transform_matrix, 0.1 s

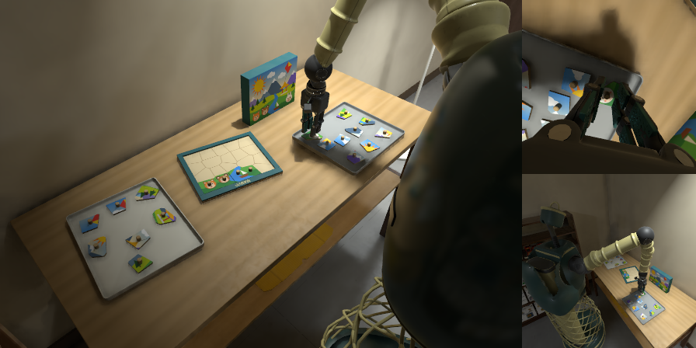R 419 -612 57, 0 0 -100, 90 -44 0, 23. Base. Camera 307 462 859, 19 -69 -69, -96 -27 0
matrix: 0.443 0.897 -0.001 0.419 0.897 -0.443 0.000 -0.612 0.000 -0.001 -1.000 0.057; gripper: 0.023
base: 0.000 0.000 0.000

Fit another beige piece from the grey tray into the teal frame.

matrix: 0.442 0.897 -0.001 0.419 0.897 -0.442 0.002 -0.613 0.002 -0.002 -1.000 0.058
